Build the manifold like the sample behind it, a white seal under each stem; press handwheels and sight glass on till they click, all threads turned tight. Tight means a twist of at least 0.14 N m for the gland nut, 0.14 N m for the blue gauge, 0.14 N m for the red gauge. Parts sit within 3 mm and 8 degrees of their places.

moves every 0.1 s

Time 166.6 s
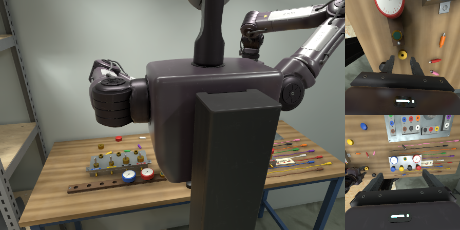C526 R581588492500600500598500520110e626507431 L507661454500600500503500600044e442559453

hold
hold
hold
hold
L499500499
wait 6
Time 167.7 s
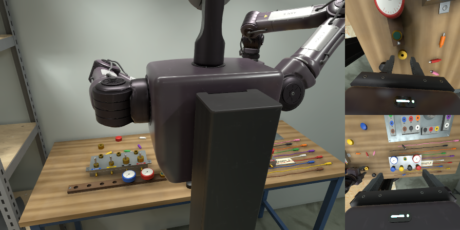C526 R581588492500600500598500520110e626507431 L507661454500600500503500600044e441559453

L498503499500506500500
L498508499500512500500
L499514498500515500500
L499518498500516500500
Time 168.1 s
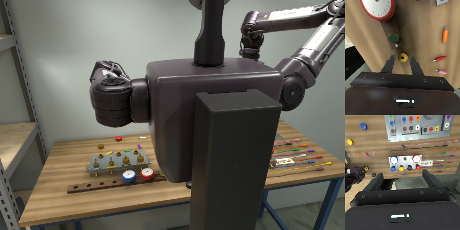C526 R581588492500600500598500520110e626507431 L507666454500600500521500598044e442560453

L499516499500510500500
L499511499
L499506499
L499502499501500500500
